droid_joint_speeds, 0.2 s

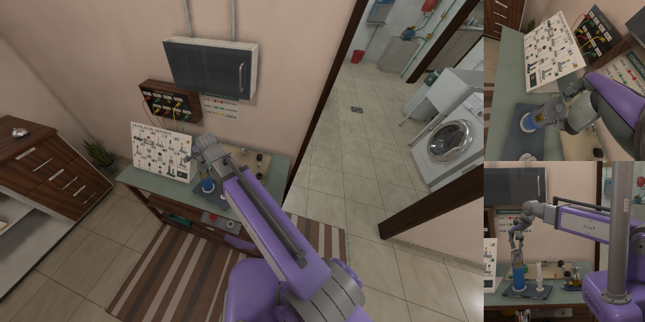R joints -39 98 49 -2 -61 4, 538 408 256, -1 0 -100, 81 58 -1, 36, tips 15 21 123, 23 70 123, 7 74 124, -9 31 77, -18 32 69. Torso joints 661. Base. Head 4 49. Camera 34 178 863, 65 4 -76, 7 -100 0

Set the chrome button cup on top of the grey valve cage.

[0.00, 0.10, 0.007, 0.00, -0.10, 0.00, 0.77, 0.002, 0.045, -0.013, -0.002, -0.022, -0.005, 0.000, -0.022, -0.006, 0.000, -0.001, -0.005, 0.000, 0.000, 0.000, 0.000, 0.000, 0.000, 0.00, 0.00, 0.00]
